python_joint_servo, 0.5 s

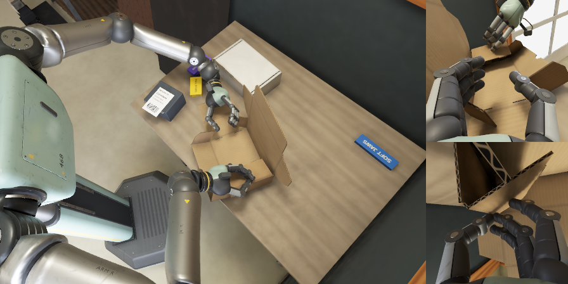R joints 86 38 -122 121 -28 -72 55, 573 -142 101, 82 -1 -57, 4 100 4, 0, tips 0 -13 141, 23 28 146, 0 -1 145, -23 -7 141. L joints 50 41 -79 69 -25 59 107, 556 75 93, -2 -100 -7, -95 5 -31, 40, tips 0 30 145, 23 -28 147, 0 -28 147, -23 -29 147. Torso joints 778. Base. Camera 496 -374 967, 0 41 -91, 96 -25 -11
right.servo_j([1.493, 0.671, -2.125, 2.105, -0.489, -1.262, 0.952])
right.gripper.move(0.000)
right.move_thumb(0.000, -0.013, 0.141)
right.move_index(0.023, 0.028, 0.146)
right.move_middle(0.000, -0.001, 0.145)
right.move_ring(-0.023, -0.007, 0.141)
left.servo_j([0.879, 0.722, -1.378, 1.204, -0.443, 1.035, 1.866])
left.gripper.move(0.040)
left.move_thumb(0.000, 0.030, 0.145)
left.move_index(0.023, -0.028, 0.147)
left.move_middle(0.000, -0.028, 0.147)
left.move_ring(-0.023, -0.029, 0.147)
torso.move(0.778)
base.move(0.000, 0.000, 0.000)

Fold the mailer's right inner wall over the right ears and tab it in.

right.servo_j([1.487, 0.673, -2.115, 2.106, -0.497, -1.264, 0.951])
right.move_thumb(0.000, 0.000, 0.135)
right.move_index(0.023, 0.015, 0.143)
right.move_middle(0.000, -0.010, 0.140)
right.move_ring(-0.023, -0.008, 0.141)
left.servo_j([0.877, 0.724, -1.376, 1.206, -0.443, 1.034, 1.868])
left.gripper.move(0.041)
left.move_ring(-0.023, -0.027, 0.146)
